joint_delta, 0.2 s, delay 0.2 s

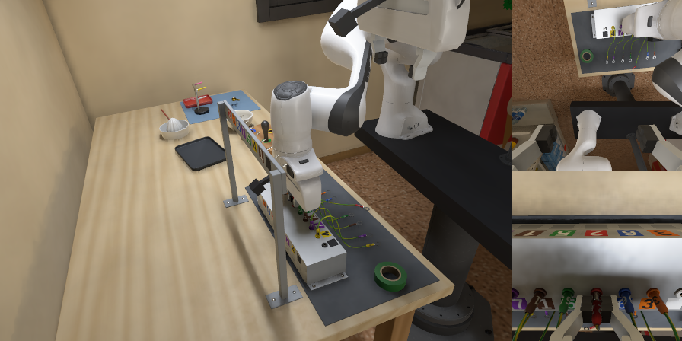R joints 30 53 13 65 -12 63 38, 656 121 81, -1 0 -100, 10 -100 0, 8. L joints -1 -13 7 108 1 85 6, 545 301 440, 0 0 -100, 0 -100 0, 80. Camera 859 749 586, -15 -83 -53, -97 23 -9

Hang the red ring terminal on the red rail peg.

R499496500499501506499492
